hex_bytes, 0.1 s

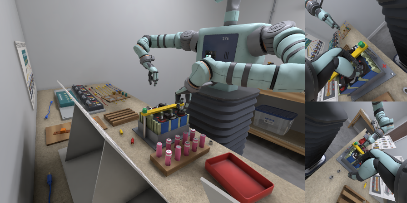R 5 190 817, 0 100 0, 57 0 -82, 14, tips 12 21 104, 13 58 105, 5 37 63. L 132 252 612, 1 100 -1, 63 -2 -78, 7, tips 12 -27 104, 13 -56 105, 6 -37 55. Base. Camera 378, 1 34 94, 100 -2 0

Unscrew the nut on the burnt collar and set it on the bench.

8007FA801800800800D268008008008008008008008008007FB7FC8078057FEABCE72800800800800800800800800818800800800
